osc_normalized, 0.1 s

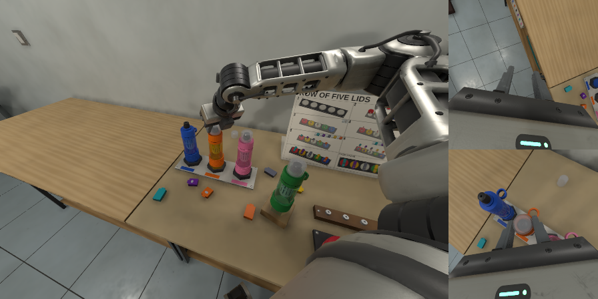R 510 -220 1001, 58 -2 -82, -4 -100 0, 37. L 460 358 1111, 49 8 -87, 17 -98 0, 39. Base. Head -29 40. Camera 115 -41 1267, 67 -37 -64, -48 -88 0

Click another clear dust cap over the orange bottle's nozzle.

[0.002, -0.006, -0.015, 0.000, 0.000, 0.000, 0.52, 0.000, 0.000, 0.000, 0.000, 0.000, 0.000, 0.30, 0.000, 0.000, 0.000, 0.000, 0.000]
